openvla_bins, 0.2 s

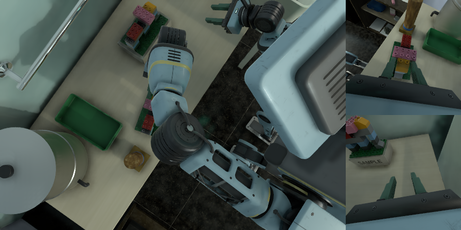R 137 -352 969, -74 -27 62, 40 -91 8, 41. L -52 -61 921, -23 72 65, -94 -33 4, 41. Base. Camera 1014, -1 -9 -100

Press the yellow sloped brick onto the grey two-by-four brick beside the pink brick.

128 128 128 128 128 128 94 128 128 127 128 128 128 94 128 128 128
